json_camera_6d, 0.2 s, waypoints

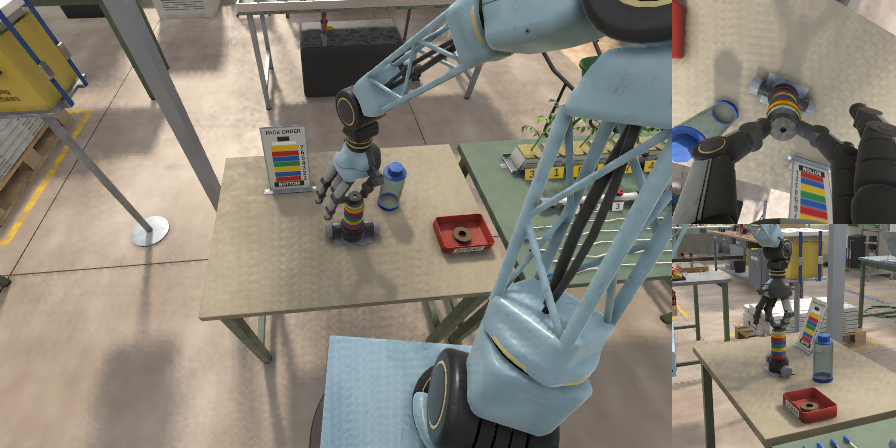R 53 -81 830, 0 58 82, -91 34 -24, 29, tips 0 -29 176, 30 94 177, 0 24 177, -30 95 176. Camera 828, 0 -58 -82
{"arm": {"position": [0.053, -0.081, 0.830], "rotation": [0.421, 0.740, -0.525, -0.907, 0.344, -0.243], "gripper": 0.029, "thumb": [0.000, -0.029, 0.176], "index": [0.030, 0.094, 0.177], "middle": [0.000, 0.024, 0.177], "ring": [-0.030, 0.095, 0.176]}}

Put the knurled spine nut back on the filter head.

{"arm": {"position": [0.052, -0.081, 0.831], "rotation": [-0.312, 0.775, -0.550, -0.950, -0.253, 0.182], "gripper": 0.015, "thumb": [0.000, -0.016, 0.171], "index": [0.030, 0.094, 0.177], "middle": [0.000, 0.005, 0.171], "ring": [-0.030, 0.095, 0.176]}}
